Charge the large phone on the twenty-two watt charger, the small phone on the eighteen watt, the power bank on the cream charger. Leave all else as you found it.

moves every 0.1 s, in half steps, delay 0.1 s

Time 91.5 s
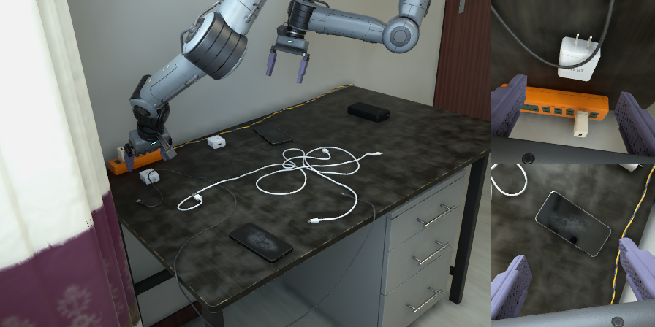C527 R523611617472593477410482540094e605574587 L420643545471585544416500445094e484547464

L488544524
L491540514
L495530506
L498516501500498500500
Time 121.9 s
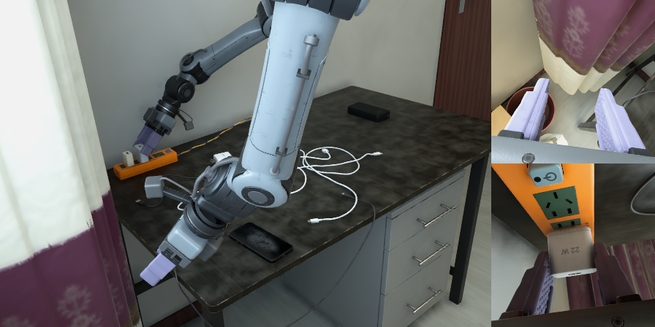C527 R413642562442571459557500418044e518556583 L456620400435574518527500596051e517503350

R503502500
R500500500500502500500
R500498500
R500498500500500500500
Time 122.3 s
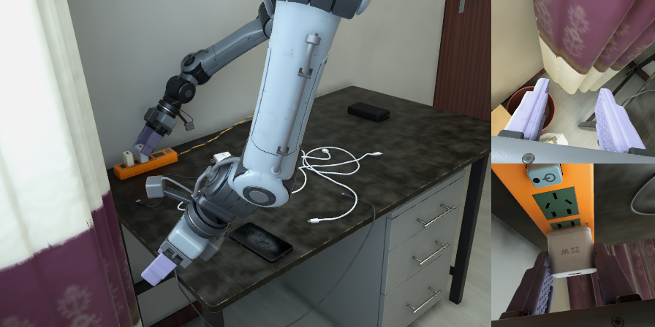C527 R413642562442571460557500418044e519557583 L457620400436574518527500596051e517503350

hold
hold
R500498500500500500522
hold
hold
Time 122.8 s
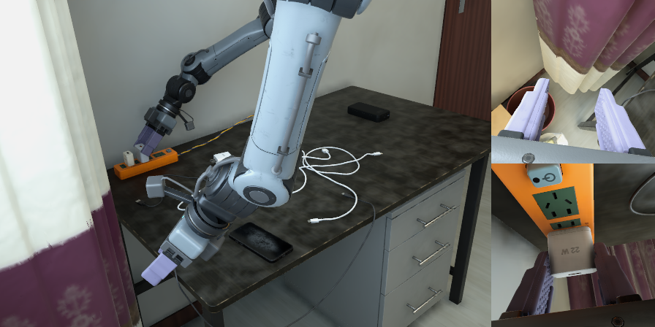C527 R413642562442571460557500418044e519556583 L457620400436574518527500596051e517503350

hold
hold
hold
hold
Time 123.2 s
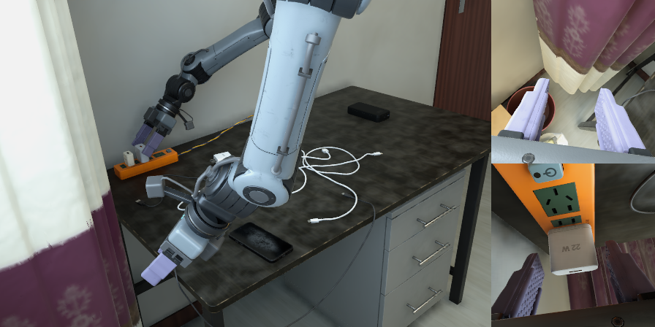C527 R413642562442571460557500418066e519556583 L457620400436574518527500596051e517503350

R500502500
hold
hold
hold
R509478506500500500503
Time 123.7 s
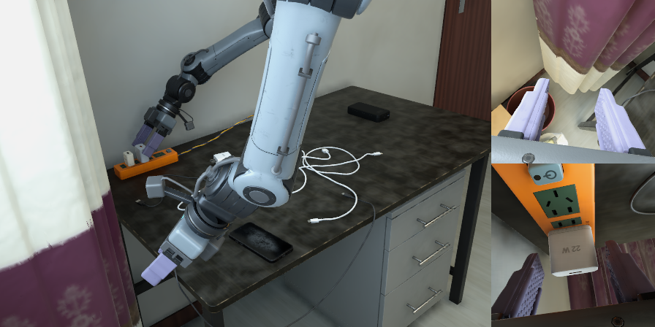C527 R413642562442571460557500418066e519556583 L457620400436574518527500596051e517503350

R523454511
R546438502
R562430483
R575434461505494504500
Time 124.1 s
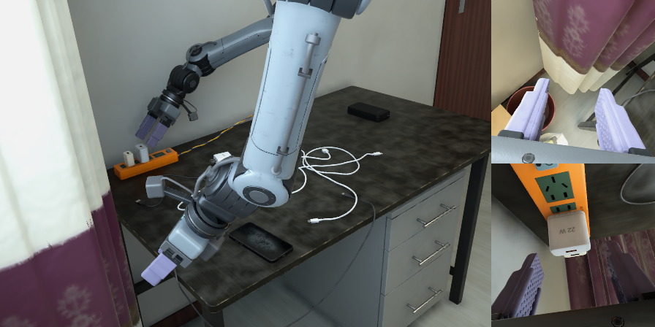C527 R420631563442571460557500418069e535561592 L457620400436574518527500596051e517503350

R581448449512486506500
R576474462525468514500
R565498488539452524500
R552514507546446526500
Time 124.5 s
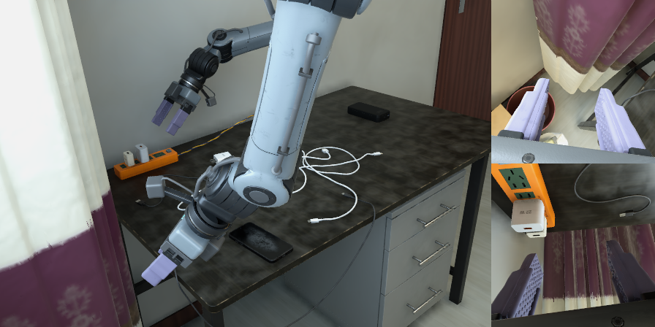C527 R435622555443572461566512426069e548562597 L457620400436574518527500596051e517503350

R545520512549446527500
R544522513549444527500
R545522514548444525500
R542522517549446527500
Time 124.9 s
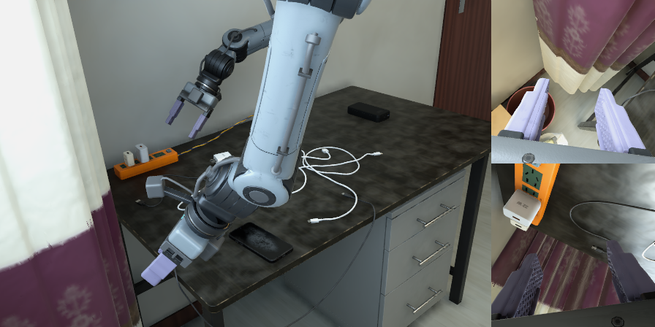C527 R447627557444574464583551476069e556555608 L457620400436574518527500596051e517503350

R541522515549446527500
R542522514549446527500
R542522514549446527500
R543522516549444527500
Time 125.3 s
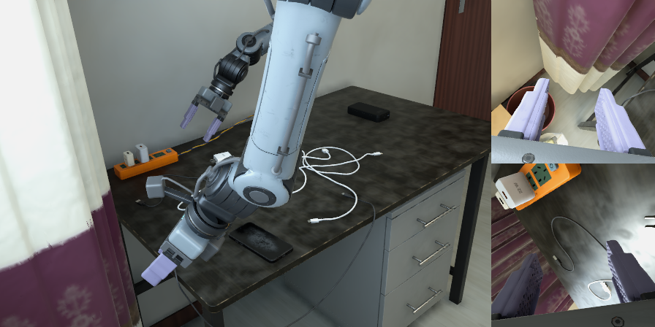C527 R456631561442575469569566531069e561549614 L457620400436574518527500596051e517503350

R542520514548444525500
R541520515549446527500
R541520515549446527500
R542520514549446527500
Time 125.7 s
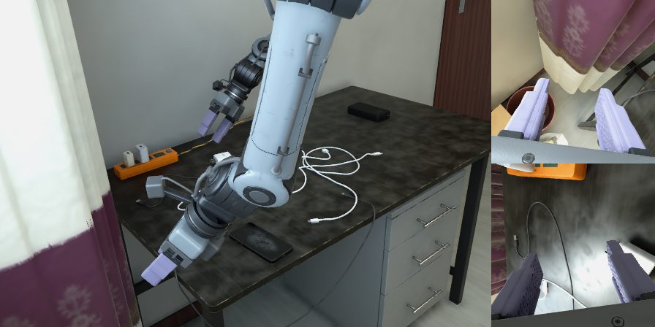C527 R466636564440575472532555577069e564544619 L457620400436574518527500596051e517503350

R542520514549446527500
R542522514549446527500
R541520512548446525500
R535518512542454521500
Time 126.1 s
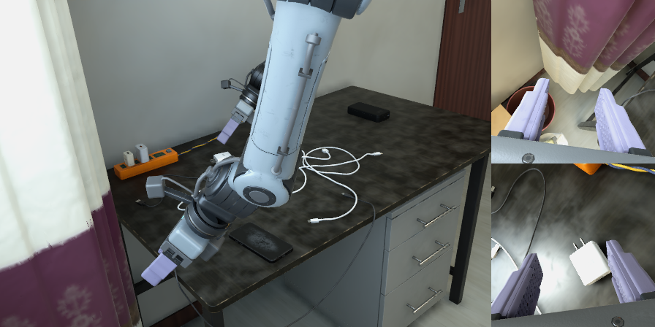C527 R475641568436572473487524596069e567541621 L457620400436574518527500596051e517503350

R527512510533464518500
R516508506521476512500
R508504504511488505500
R501502502504496502500
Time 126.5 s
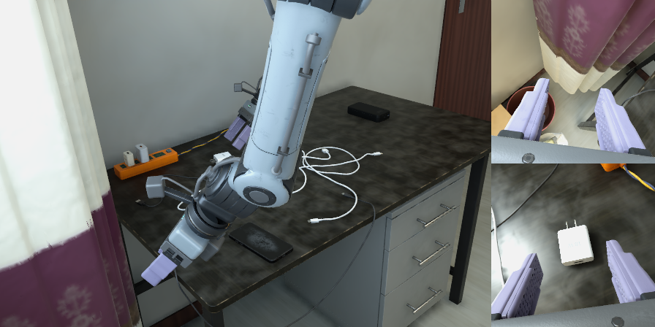C527 R480643569435571473463501593069e568540622 L457620400436574518527500596051e517503350

hold
hold
hold
R483520493
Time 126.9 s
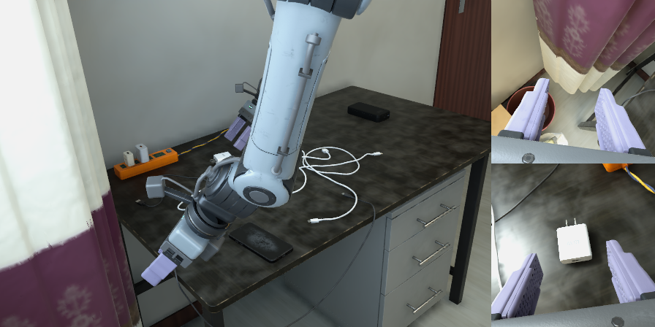C527 R481643569434571473462500592069e569540621 L457620400436574518527500596051e517503350

R468538486
R468544486
R481542491
R493530497
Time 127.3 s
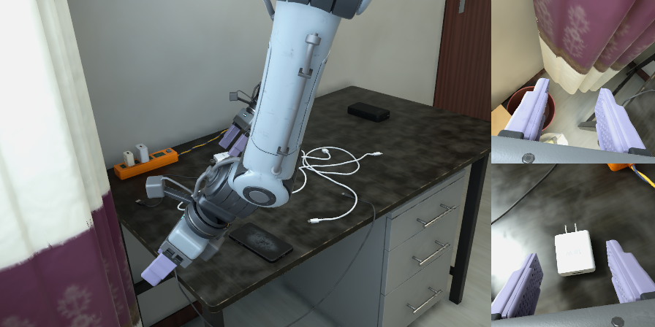C527 R475651567434570473462500592069e564548615 L457620400436574518527500596051e517503350

R497516500
R498508501
R500502500
hold
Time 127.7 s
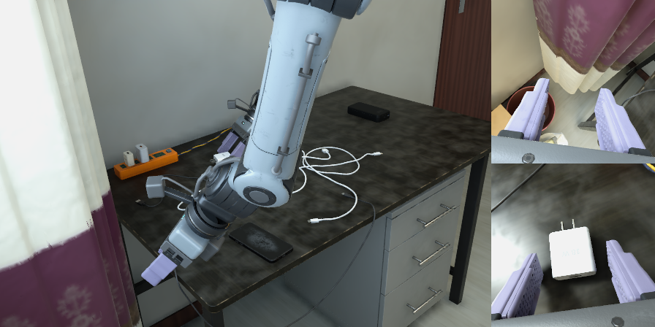C527 R474654567434571473462500592069e563550614 L457620400436574518527500596051e517503350

hold
R500500500500498500460
R500500500500498500460
R500500500500500500460
R500500500500500500460
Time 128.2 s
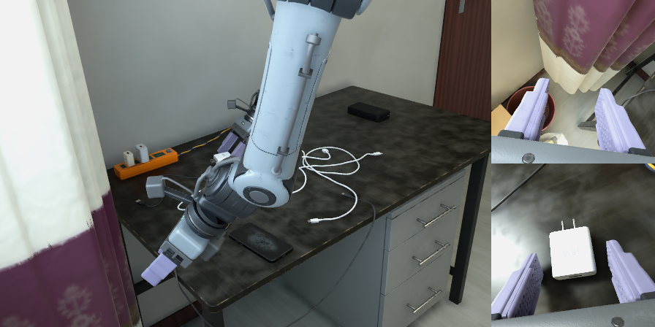C527 R474654567435571472461500592061e563549614 L457620400436574518527500596051e517503350

R500500500500500500460
R500500500500500500460
R500500500500500500490
R500500500500500500490
R500500500500500500490
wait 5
R511482505
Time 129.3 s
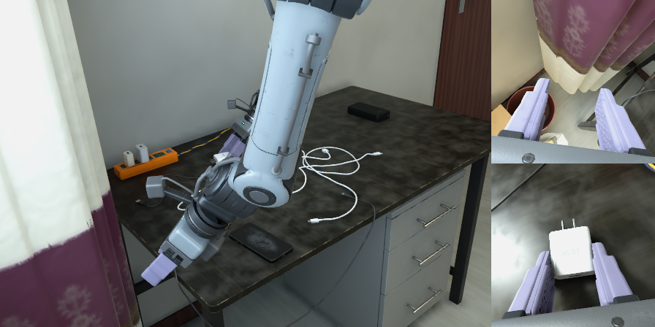C527 R474654567435571472461500592041e563549614 L457620400436574518527500596051e517503350

R519458509
R514424509499502498500
R498400504492508496500
R477412502476526488500
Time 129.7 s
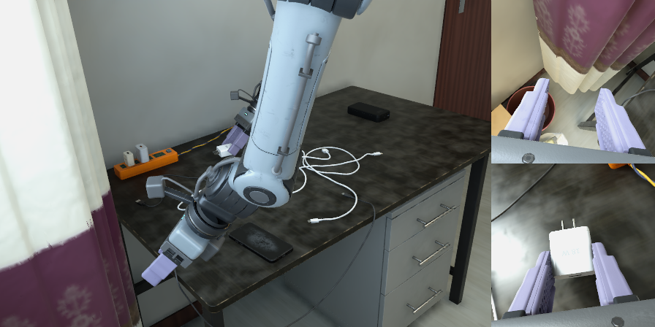C527 R477642568435571473463501593041e567539622 L457620400436574518527500596051e517503350

R462440502462542481500
R455468503454552477500
R455486503451554473500
R452492502451554473500
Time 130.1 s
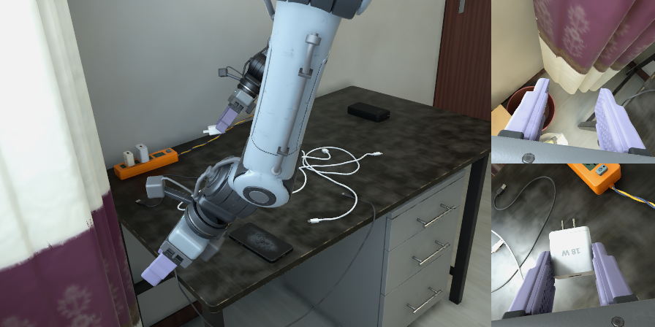C527 R469631569437573473497533594041e565538623 L457620400436574518527500596051e517503350

R454492504451556473500
R455492503451556473500
R455494503451556473500
R454494504451554473500
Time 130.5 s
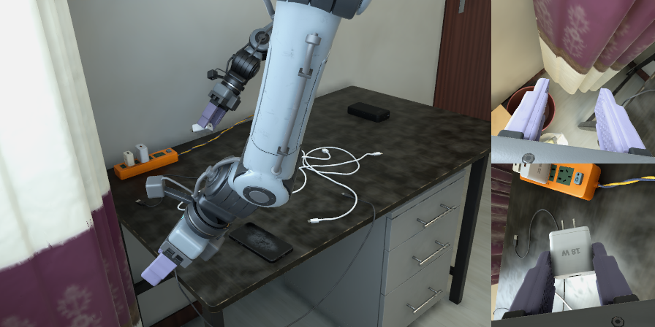C527 R459629569440575471542560568041e560543620 L457620400436574518527500596051e517503350

R454492504451554473500
R452490502451556473500
R454490501451556473500
R454492501451556473500
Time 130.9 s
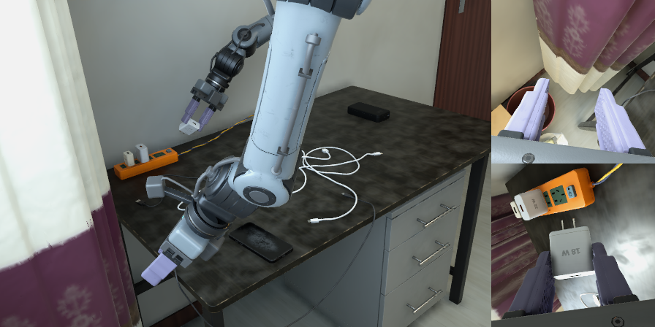C527 R448627570443575467574564519041e554548614 L457620400436574518527500596051e517503350

R454492504451554473500
R454490504451554473500
R454490504451556473500
R452490502451556473500
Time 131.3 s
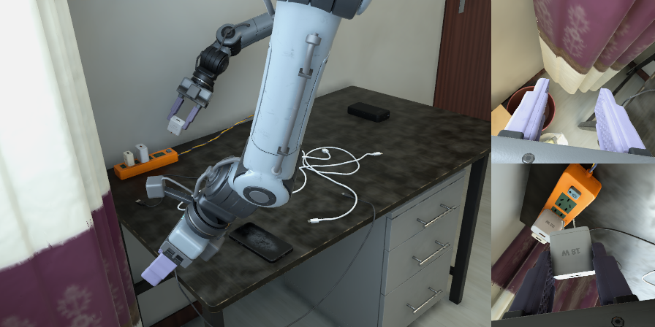C527 R438625571444574463582544463041e548554608 L457620400436574518527500596051e517503350

R452494502452554475500
R451502501455552476500
R454514498459546478500
R464532494475530486500
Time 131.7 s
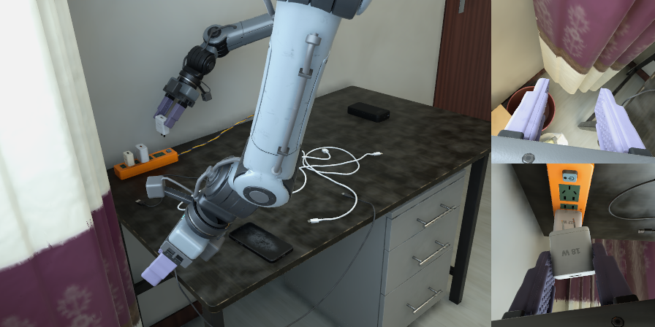C527 R427625571442571460564509423041e539558599 L457620400436574518527500596051e517503350

R477542492
R488534494499502498500
R495518496500500500500
R499508498
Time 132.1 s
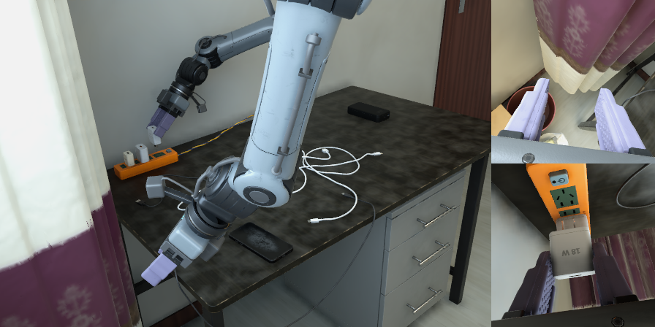C527 R423632569442571460556500417041e534559594 L457620400436574518527500596051e517503350

hold
hold
hold
hold
R495514496506500491500
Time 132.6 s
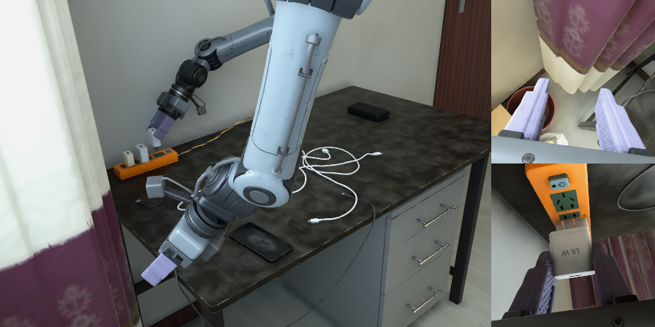C527 R423633569442571460557500418041e534559594 L457620400436574518527500596051e517503350

R491526494512500482500
R488520494511500485500
R495510496507500490500
R501508502
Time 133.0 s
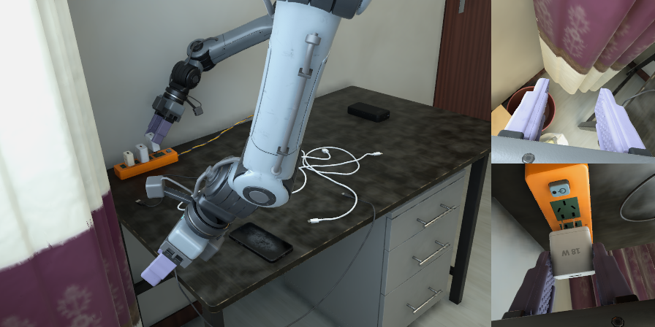C527 R421637568449578464557500418041e527557592 L457620400435574518527500596051e517503350

R501508502
R500506497
R499502496
R499502496
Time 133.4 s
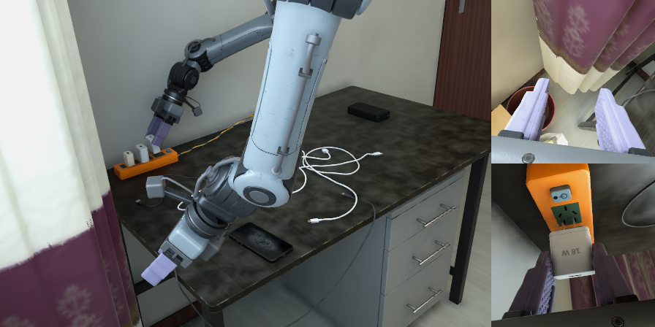C527 R421638568450580466557500418041e526557591 L457620400436574518527500596051e517503350

R496500495
R497500500498500504500
R501500502494500509500
R505500504493500510500
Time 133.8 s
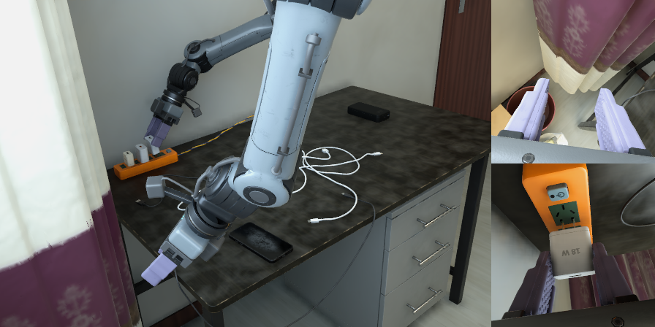C527 R421639567449578465557500418041e527558591 L457620400436574518527500596051e517503350

R505500504493500510500
R504500505493500510500
R504502505494500509500
R505504504496500505500
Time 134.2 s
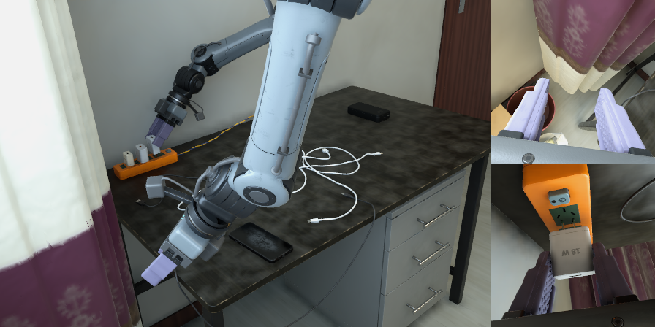C527 R422639568443572460557500418041e530559591 L457620400436574518527500596051e517503350

R501504502
R501506502500500500500
hold
hold
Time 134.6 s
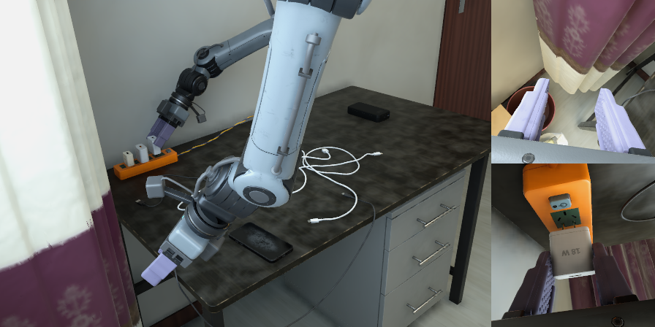C527 R422639568442570459557499418041e530559591 L457620400436574518527500596051e517503350

R504512499502500496500
R507522500
R509528499503498493500
R512532499
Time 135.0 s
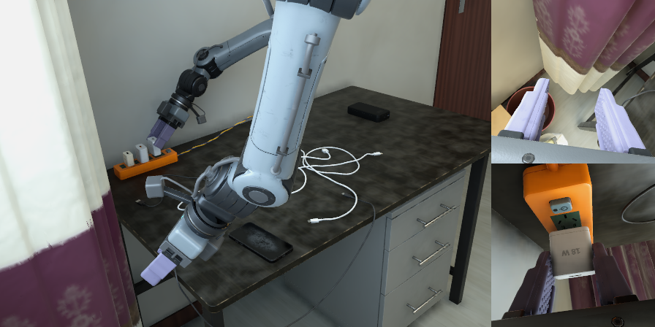C527 R422641568443571459557499418041e529559591 L457620400436574518527500596051e517503350

R513536498504500492500
R518542497504500492500
R518546497503500490500
R520550498505500489500
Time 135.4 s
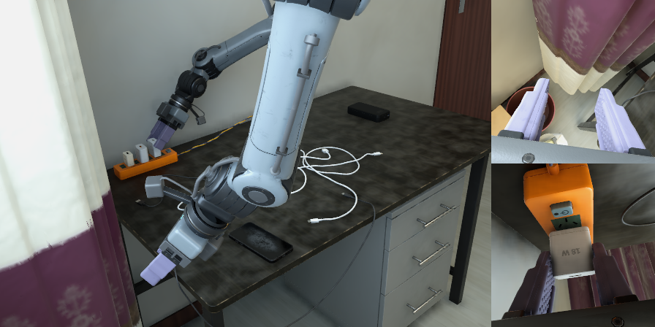C527 R422641568443571458558498419041e528558590 L456620400435574518527500596051e517503350

hold
hold
R516534498504502492500
R512524499504502495500
R507514500502502499500
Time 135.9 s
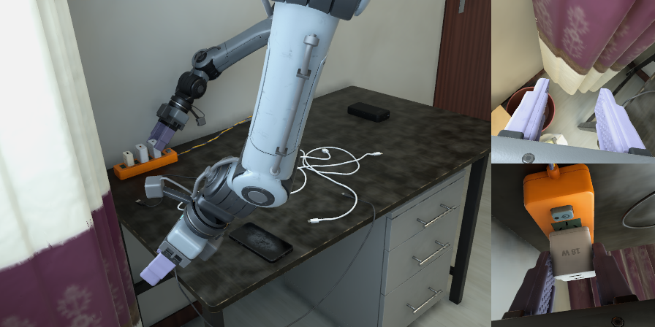C527 R422642568443571459558499418041e528559590 L456620400435574518527500596051e517503350

R504506499500502500500
R502500499500502500500
R500498500500502500500
hold
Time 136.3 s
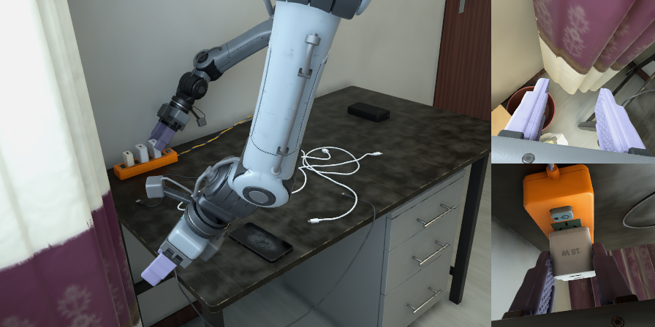C527 R422642568442570459557500418041e529559590 L457620400436574518527500596051e517503350

hold
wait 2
R498498501500500500519
hold
hold
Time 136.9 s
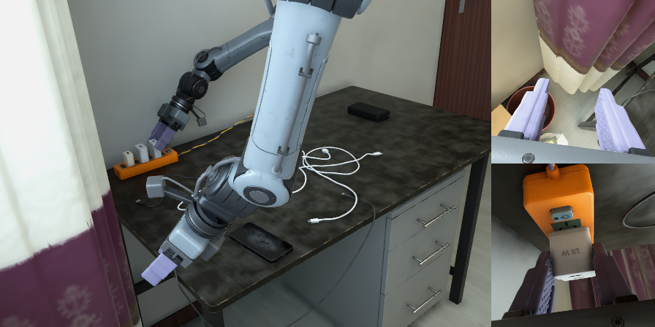C527 R422642568442571459557499418042e529559590 L457620400436574518527500596051e517503350

hold
hold
hold
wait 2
R517494510
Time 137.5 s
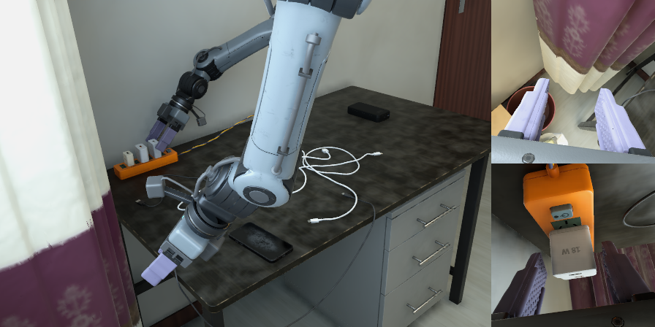C527 R422642569442571459557499418060e529559590 L457620400436574518527500596051e517503350

R535488521
R544488530503502500500
R540486525
R525488514
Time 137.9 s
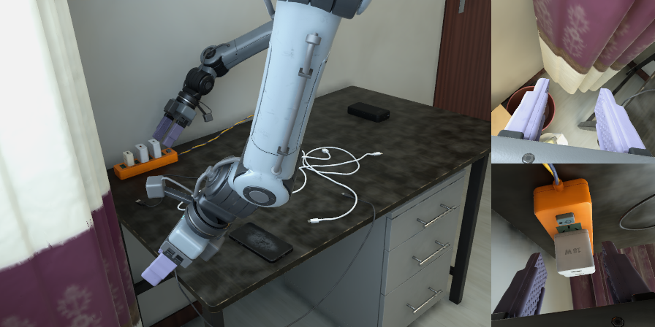C527 R429639573441571461556501417060e540560596 L457620400436574518527500596051e517503350

R512494506
R504498502
hold
hold
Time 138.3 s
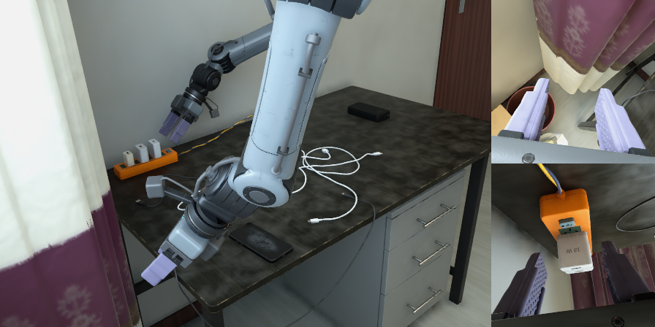C527 R432638575441571461556501417060e542560597 L457620400436574518527500596051e517503350

hold
R496508498500500500460
R493514497500498500460
R492516496500498500460
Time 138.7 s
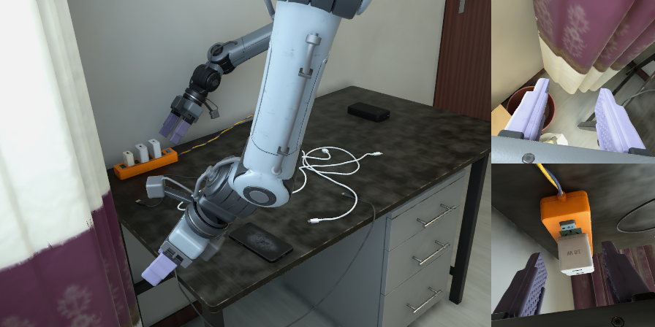C527 R431640574442571460557501418053e540560596 L457620400436574518527500596051e517503350

R494518495500500500460
R494518495499500498462
R495516496
R494516499
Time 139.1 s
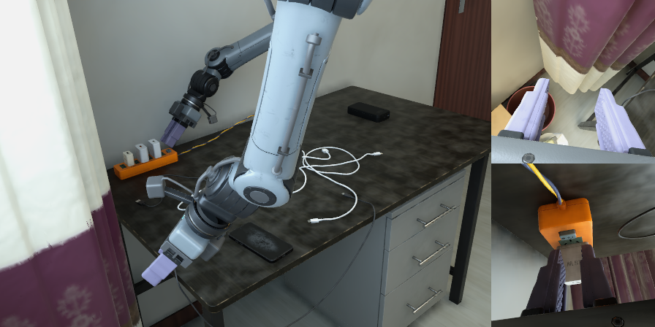C527 R430643574442571460557500418020e536560594 L457620400436574518527500596051e517503350

R496518498
R499518498
R500518500
hold
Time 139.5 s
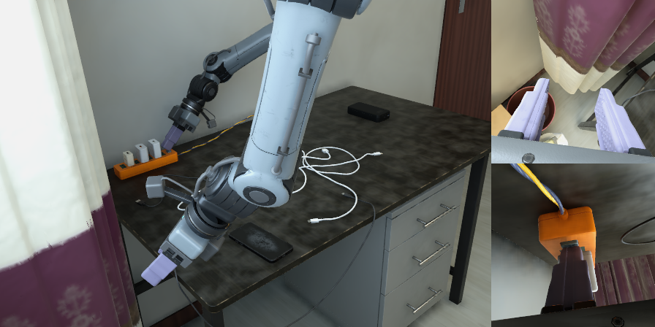C527 R429647573442571459557500418000e534560592 L457620400436574518527500596051e517503350

R501502502500500500500
R508480504
R519456509
R545440522
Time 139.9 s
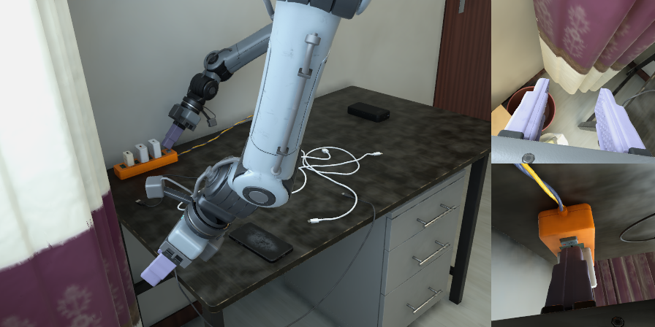C527 R430644574442571459557500418000e535560593 L457620400436574518527500596051e517503350

R567432531
R565442529
R550458521
R525474511
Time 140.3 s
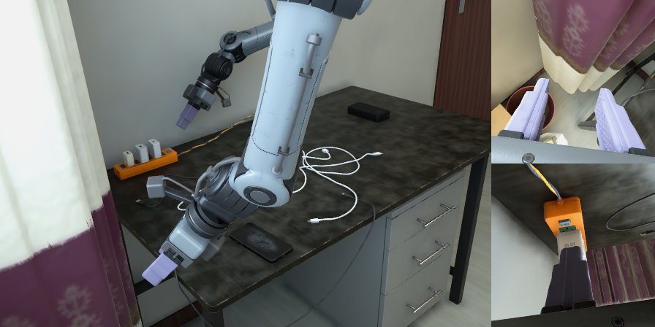C527 R444630580442571460557500418000e555557605 L457620400436574518527500596051e517503350

R514486505
hold
hold
hold
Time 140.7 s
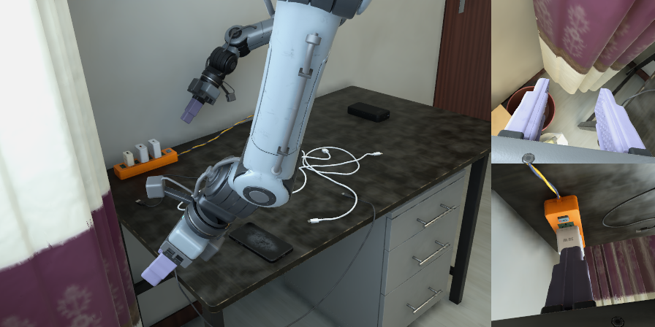C527 R445628581442571460557500418000e557557606 L457620400436574518527500596051e517503350

R500500500
B500500499
B500498493
B499494483
B498490471
